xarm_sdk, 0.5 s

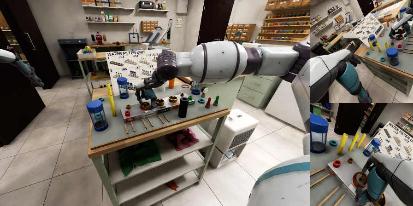R 673 -369 56, 1 1 -100, 100 1 1, 39, tips 22 18 143, 22 99 145, 9 54 87. L 797 49 226, 0 -1 -100, -65 76 -1, 119, tips 21 14 152, 30 -130 154, 6 -130 154. Camera 245 -59 391, 64 -56 -52, -66 -75 0
right.set_servo_cartesian([672.6, -369.4, 55.6, 179.6, -0.3, 90.8])
right.set_gripper_position(275)
right.move_thumb(22.0, 17.6, 142.5)
right.move_index(22.3, 98.8, 145.1)
right.move_middle(8.8, 54.2, 87.3)
left.set_servo_cartesian([796.8, 48.7, 225.6, -179.5, -0.4, -139.2])
left.set_gripper_position(850)
left.move_thumb(21.4, 13.5, 151.9)
left.move_index(29.9, -129.6, 153.6)
left.move_middle(5.8, -130.1, 154.5)

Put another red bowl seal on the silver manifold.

right.set_servo_cartesian([705.3, -398.3, 93.2, 179.6, -0.3, 94.7])
right.set_gripper_position(267)
right.move_thumb(22.5, 18.1, 143.0)
right.move_index(22.2, 98.0, 144.0)
right.move_middle(8.8, 54.2, 92.2)
left.set_servo_cartesian([796.9, 48.7, 225.7, -179.5, -0.4, -139.2])
